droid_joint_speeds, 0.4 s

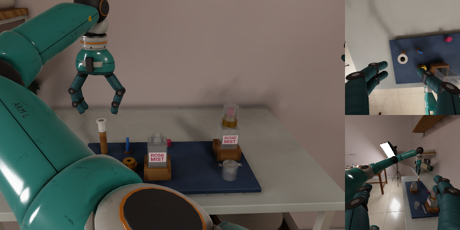R joints 79 38 13 106 117 -86 66, 456 -84 322, -14 99 -7, 99 14 2, 126, tips 0 -75 146, 12 74 147, -12 74 147. L joints 113 87 -61 73 -86 108 -73, 556 462 155, 0 3 -100, 5 -100 -3, 62, tips 0 40 146, 12 -39 147, -12 -39 147. Torso joints 331. Base. Camera -45 196 430, 90 12 -42, 14 -99 2

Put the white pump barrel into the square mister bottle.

[0.00, 0.00, 0.00, 0.00, 0.00, 0.00, 0.00, 0.00, 0.000, 0.000, 0.000, 0.000, 0.000, 0.000, 0.000, 0.000, 0.000, -0.10, -0.08, -0.03, -0.06, -0.05, -0.13, -0.01, 0.66, 0.000, -0.010, -0.001, 0.000, 0.009, -0.001, 0.000, 0.009, -0.001, 0.000, 0.000, 0.000, 0.000]
